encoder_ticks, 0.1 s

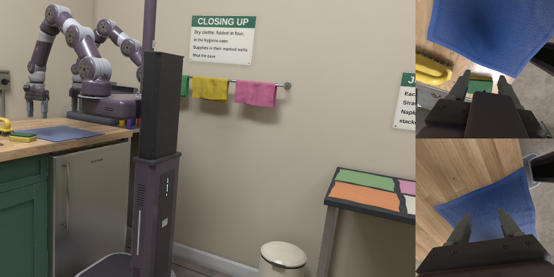R joints -12 40 5 106 0 30 -64, 453 -107 1025, -1 0 -100, -97 25 1, 61. L joints -5 37 9 107 0 27 -72, 445 153 1019, -1 0 -100, -97 -23 1, 64. Torso joints 833. Base. Camera -944 1264 1270, 40 -90 -18, -90 -42 9
1915,2499,2100,3258,2052,2385,1316,61,1988,2464,2155,3266,2050,2360,1234,64,833,0,0,2048

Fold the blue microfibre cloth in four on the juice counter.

1937,2534,2107,3231,2045,2367,1207,59,1961,2514,2153,3214,2050,2358,1165,64,833,0,0,2048
